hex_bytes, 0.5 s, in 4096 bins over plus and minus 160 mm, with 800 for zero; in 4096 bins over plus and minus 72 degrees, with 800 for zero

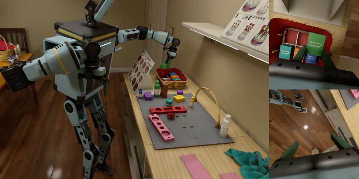R -180 435 851, 0 100 0, 96 0 -28, 110. L 317 590 1743, -26 97 -3, -12 0 99, 54. Base. Camera 1576, 1 44 90, 100 -3 0

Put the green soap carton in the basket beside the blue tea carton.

8008008008008008000008008008008008008008937C18647FF
